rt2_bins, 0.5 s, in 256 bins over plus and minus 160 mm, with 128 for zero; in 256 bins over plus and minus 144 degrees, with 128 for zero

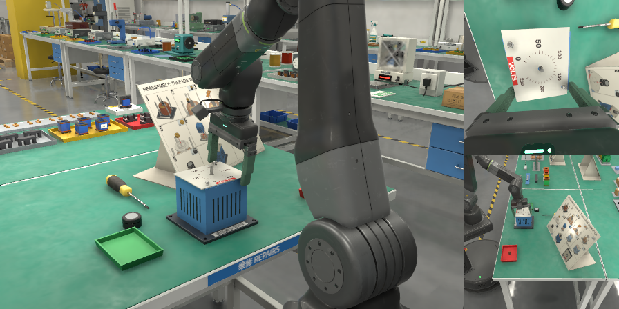R 336 -342 120, 13 -9 -99, 80 -58 15, 110. Base. Camera 86 553 469, 25 -91 -32, -97 -26 1

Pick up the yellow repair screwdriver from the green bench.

0 128 128 132 128 128 128 0 128 128 128
